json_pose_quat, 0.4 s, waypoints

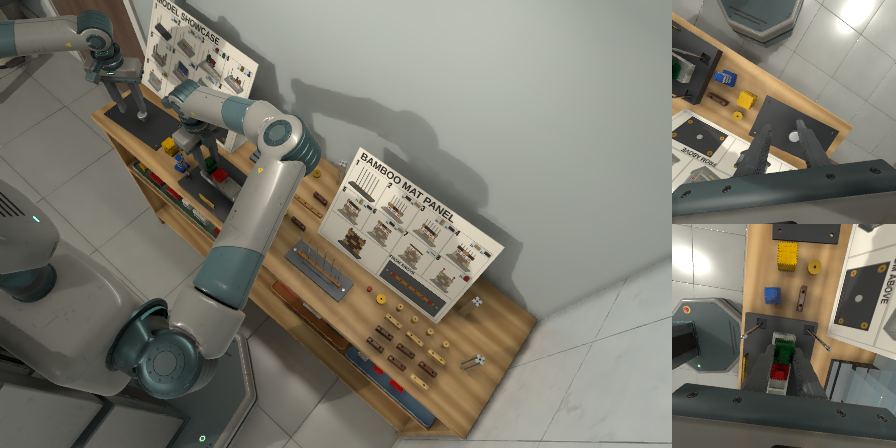R 549 122 86, 0 0 -100, 98 -18 0, 33. L 560 388 135, -1 -1 -100, -50 87 0, 44. Base. Camera 73 -467 1141, 42 15 -89, 50 -86 9
{"right": {"position": [0.549, 0.122, 0.086], "rotation": [0.002, 0.767, 0.642, 0.000], "gripper": 0.033}, "left": {"position": [0.560, 0.388, 0.135], "rotation": [0.003, 0.259, -0.966, 0.002], "gripper": 0.044}, "base": [0.000, 0.000, 0.000]}

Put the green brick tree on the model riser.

{"right": {"position": [0.550, 0.121, 0.087], "gripper": 0.031}, "left": {"position": [0.560, 0.387, 0.135], "rotation": [0.003, 0.259, -0.966, 0.001]}}
